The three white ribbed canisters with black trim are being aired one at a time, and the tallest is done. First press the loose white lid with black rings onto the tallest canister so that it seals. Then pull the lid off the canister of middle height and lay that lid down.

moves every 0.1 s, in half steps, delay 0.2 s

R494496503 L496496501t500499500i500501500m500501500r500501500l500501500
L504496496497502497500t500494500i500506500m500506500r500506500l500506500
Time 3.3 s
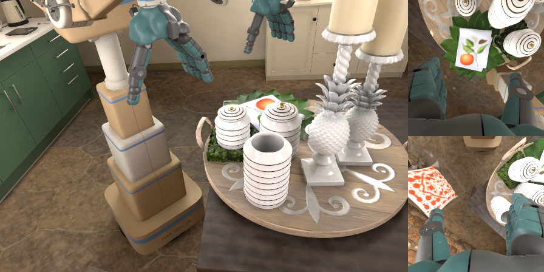C537 R474580411500600499580501559157t500404681i543593684m514593684r486593684l457593684e408542457 L554604525500600499420499440156t500597680i543407683m514407683r486407683l457407683e514567593

R494496503 L515494486493508493500t500488500i500512500m500512500r500512500l500512500
L529492476490512490500t500488500i500512500m500512500r500512500l500512500
L541492468489514488500t500490500i500511500m500511500r500511500l500511500
L548492458488518484500t500490499i500511500m500511500r500511500l500511500
L556490451487522482500t500490500i500511500m500511500r500511500l500511500
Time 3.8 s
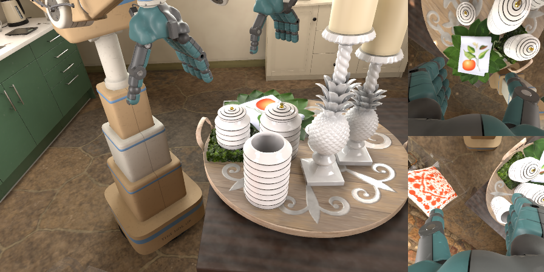C537 R474580411500600499580501559157t500404681i543593684m514593684r486593684l457593684e408542457 L560604521504600494416500446140t500585681i543419684m514419684r486419684l457419684e514567592

L559488449485524481500t500490500i500511500m500511500r500511500l500511500
L560486447485524478500t500490500i500511500m500511500r500511500l500511500
L559488449485524478500t500490500i500511500m500511500r500511500l500511500
L560488447485524478500t500490500i500511500m500511500r500511500l500511500
L557488447485522478500t500490500i500511500m500511500r500511500l500511500
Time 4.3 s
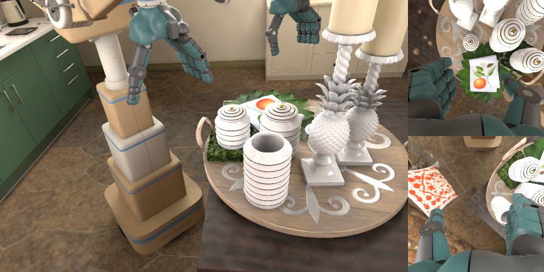C537 R474580411500600499580501559157t500404681i543593684m514593684r486593684l457593684e408542457 L575603509516597481408507462114t500573681i543434684m514434684r486434684l457434684e516564584

L556488448487522477500t500490500i500511500m500511500r500511500l500511500
L550490454488520478500t500490500i500511500m500511500r500511500l500511500
L541490459489516483500t500490500i500512500m500512500r500512500l500512500
L529490470491512487500t500490500i500512500m500512500r500512500l500512500
L521490478492508488500t500489500i500512500m500512500r500512500l500512500
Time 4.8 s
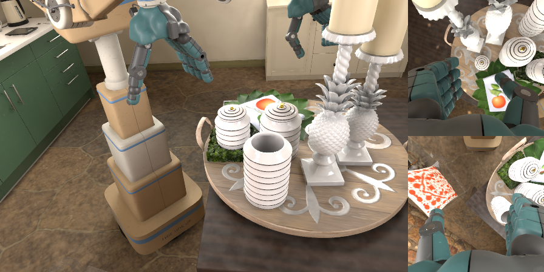C537 R474580411500600499580501559157t500404681i543593684m514593684r486593684l457593684e408543457 L593601493527589464404522482081t500559681i543452684m514452684r486452684l457452684e517561576

L510492488495504491500t500489499i500513499m500513499r500513499l500513499
L502494496499502496500t500489499i500512499m500512499r500512499l500512499
Lt500488500i500506500m500506500r500506500l500506500
Lt500488500i500504500m500504500r500504500l500504500
Lt500488500
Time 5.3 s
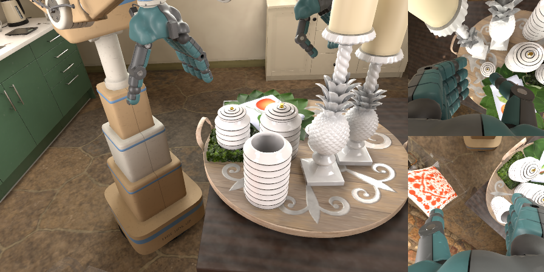C537 R474580411500600499580501559157t500404681i543593684m514593684r486593684l457593684e408543457 L598600489531586459405528487049t500545680i543471683m514471683r486471683l457471683e517559573

Lt500499500i500501500m500501500r500501500l500501500
L494494503t500492498i500505499m500505499r500505499l500505499
L491492502t500497500i500501500m500501500r500501500l500501500
L491490502t500495500
Lt500496500
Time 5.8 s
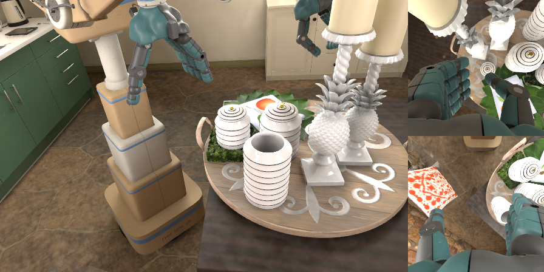C537 R474580411500600499580501559157t500404681i543593684m514593684r486593684l457593684e408543457 L597600489531586459405528487034t500535680i543475683m514475683r486475683l457475683e517560573

Lt500491497i500503499m500503499r500503499l500503499
Lt500498500i500499500m500499500r500499500l500499500
Lt500496499i500501500m500501500r500501500l500501500
R494500503 L496498501t500501502i500498501m500498501r500498501l500498501
R494506503e507488499 L494504503t500501501e501502483
R494516503e509498498 L494514503e501512483
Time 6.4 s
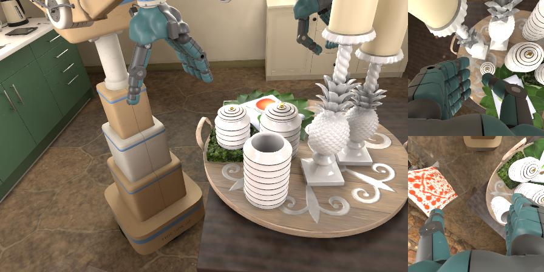C537 R474580411500600499580501559157t500404681i543593684m514593684r486593684l457593684e408543457 L597599489531586459405528487028t500529679i543475683m514475683r486475683l457475683e517560573

R494524503e509508498 L496524501e502520482
R494532503e509516498 L497530500e502528482
R494540503e507524499 L496538501e501534483
R494548503e507528499 L494546503e499538482
R496548504e507528499 L496546501e499538482
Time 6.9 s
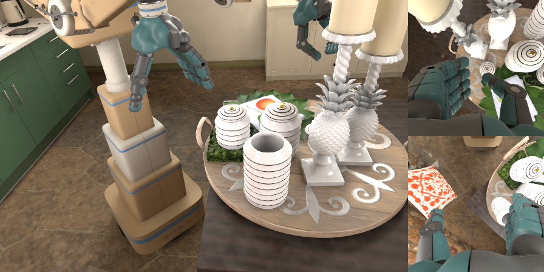C537 R474587411500600499580501559157t500404681i543593684m514593684r486593684l457593684e408548457 L597606489531586459405528487029t500529680i543474684m514474684r486474684l457474684e517566573

R494546505e507526499 L496544501e499538482
R494540503e507524499 L496538501e501536483
R494536503e509522498 L496536504e501534483
R494538503e509522498 L496536504e501534483
R494536503e509522498 L496534501e502534482
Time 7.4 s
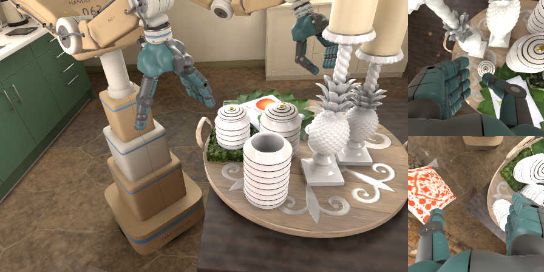C537 R474600411500600499580501559157t500404681i543593684m514593684r486593684l457593684e408561457 L597619489531586459405528487029t500529680i543474684m514474684r486474684l457474684e517578573

R494542503e507524499 L496540501e501536480
R494540503e507524499 L496538501e501534483
R494536503e509522498 L496536501e501534483
R494536503e509522498 L496534501e502534482
R494536503e509522498 L496534501e501534483
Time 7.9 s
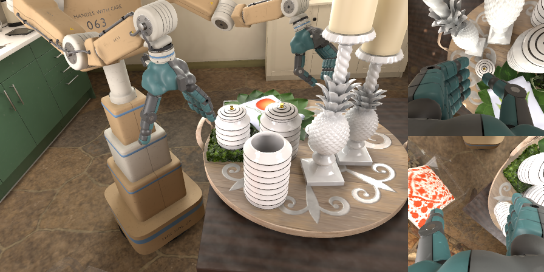C537 R474612411500600499580501559157t500404681i543593684m514593684r486593684l457593684e408573457 L597631489531586459405528487029t500529680i543474684m514474684r486474684l457474684e517590573

R496538501e509522498 L496536501e501534483
R496538501e509524498 L496538501e501534483
R494538503e507524499 L496538501e501534483
R494534503e509522498 L496532501e502532485
R494536503e509524498 L497532503e502534485
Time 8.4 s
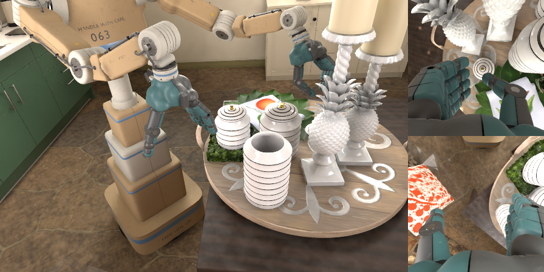C537 R474623411500600499580501559157t500404681i543593684m514593684r486593684l457593684e408584457 L597642489531586459405528487029t500529680i543474684m514474684r486474684l457474684e517601573

R494538503e509526498 L497534503e502536485
R497540503e509526498 L496538501e502536485
R497538503e509526498 L497536500e502536485
R494536503e507526496 L497534500e502536485
R494530503e507526496 L496528501e503534486
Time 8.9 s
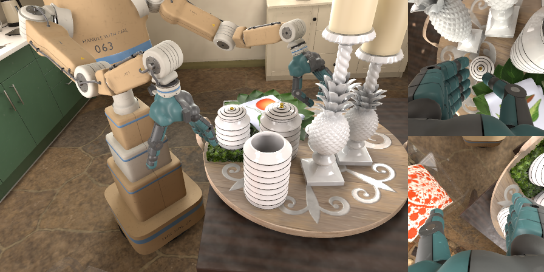C537 R474634411500600499580501559157t500404681i543593684m514593684r486593684l457593684e408596457 L597653489531586459405528487029t500529680i543474684m514474684r486474684l457474684e518612573

R496524501e509520495 L496522501e505532487
R496514501e507508496 L497514503e503520486
R494504503
hold
hold
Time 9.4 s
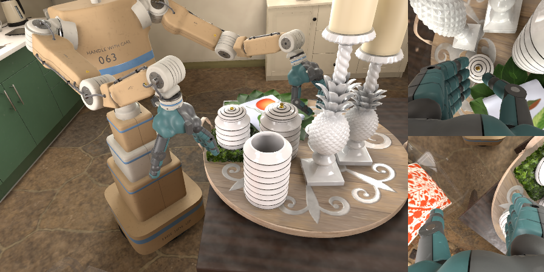C537 R474642411500600499580501559157t500404681i543593684m514593684r486593684l457593684e409606456 L597661489531586459405528487029t500529680i543474684m514474684r486474684l457474684e518622574

hold
hold
L500512494
L500526489
L502534485
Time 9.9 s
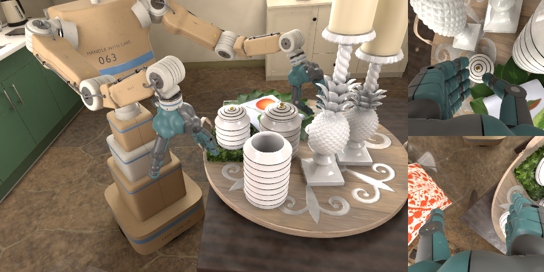C537 R474642411500600499580501559157t500404681i543593684m514593684r486593684l457593684e409606456 L597661489531586459405528487029t500529680i543474684m514474684r486474684l457474684e518622574

L506532483499500499500
L509530483
L509524483t500498500i500503500m500503500r500503500l500503500
L503518489t500492500i500509500m500509500r500509500l500509500
L499512499t500488500i500512500m500512500r500512500l500512500
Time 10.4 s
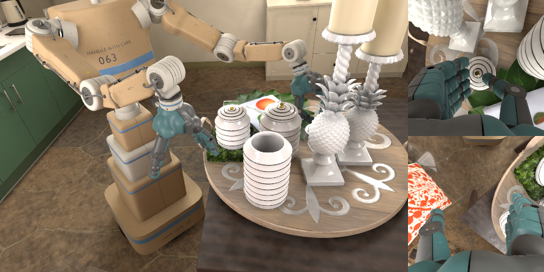C537 R474642411500600499580501559157t500404681i543593684m514593684r486593684l457593684e409606456 L600671484531586459405528487029t500529680i543474684m514474684r486474684l457474684e517622567

L496506504t500497499i500502499m500502499r500502499l500502499
Lt500488496i500505498m500505498r500505498l500505498
L496498501t500479491i500508496m500508496r500508496l500508496
Lt500473487i500512495m500513495r500513495l500512495
L496496501t500475488i500511496l500511496
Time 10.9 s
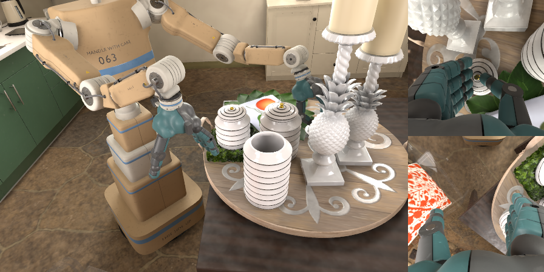C537 R474642411500600499580501559157t500404681i543593684m514593684r486593684l457593684e409606456 L601674483531586459405528487015t500522680i543482684m514482684r486482684l457482684e516622565

Li500511496l500511496
hold
hold
L496486501
L497472500499500499500
L497452500499502499500
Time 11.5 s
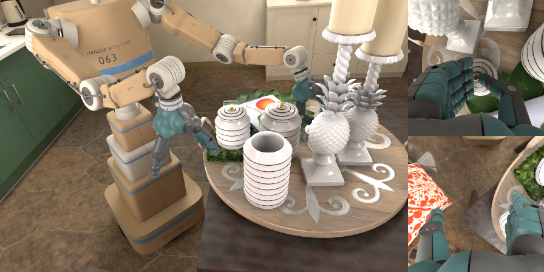C537 R474642411500600499580501559157t500404681i543593684m514593684r486593684l457593684e409606456 L600675483531586459405528487010t500519679i543483683m514483683r486483683l457483683e516623565

L496436501
L493416501500504500500
L487404501503508503500
L483398502503514503500
L480392502503520503500
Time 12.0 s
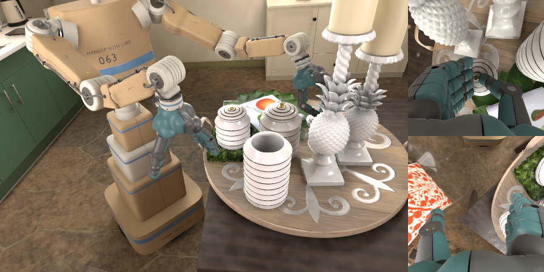C537 R474642411500600499580501559157t500404681i543593684m514593684r486593684l457593684e409606456 L600660483530585458405529489010t500519679i543483683m514483683r486483683l457483683e518619567

L476392503500524503500
L470392500497526503500
L468394497494528500500
L463396493492530497500
L453404484489532497500
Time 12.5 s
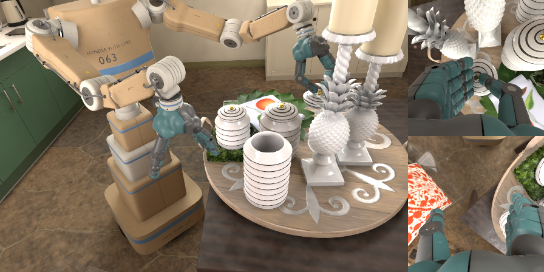C537 R474642411499600499580501559157t500404681i543593684m514593684r486593684l457593684e409606456 L594633482520586453404527509010t500519679i543483683m514483683r486483683l457483683e524607567

L443414474489532497500
L435428459490532498500
L427444448492530500500
L422462439496526501500
L420474435499522501500
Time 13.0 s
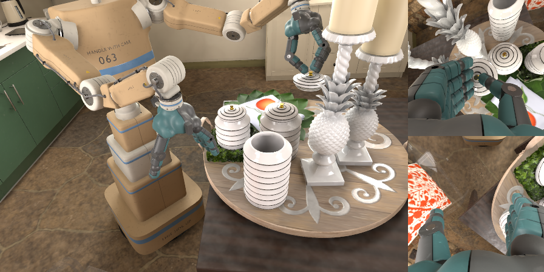C537 R474642411499600499580501559157t500404681i543593684m514593684r486593684l457593684e409606456 L580611475507581441411532533010t500519679i543483683m514483683r486483683l457483683e527599567

L422482430500518503500
L425486428501514501500
L428488425501510501500
L430490421503508503500
L435490418504502502500
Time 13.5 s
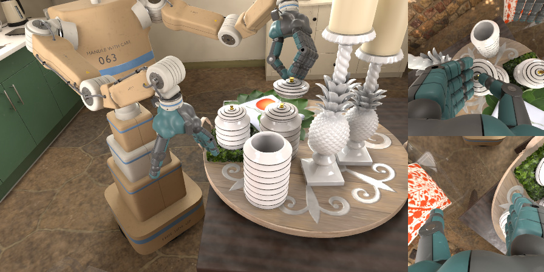C537 R474642411500600499580501559157t500404681i543593684m514593684r486593684l457593684e409606456 L562606458496580441417531547010t500519679i543483683m514483683r486483683l457483683e522599552

L441488416504498502500
L448488412506490500500
L458488411506484497500
L472488420504482496500
L485490437504480496500
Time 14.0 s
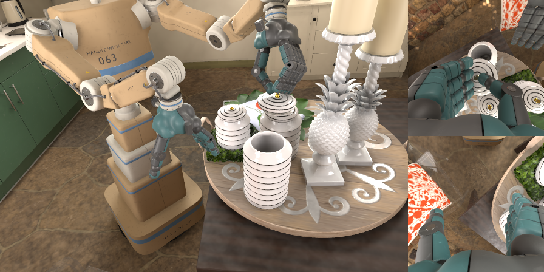C537 R474642411500600499580501559157t500404681i543593684m514593684r486593684l457593684e409606456 L545605431495583445416526548010t500519679i543483683m514483683r486483683l457483683e511593531

L497492459503482494500
L501494477500486494500
L500496492
hold
hold
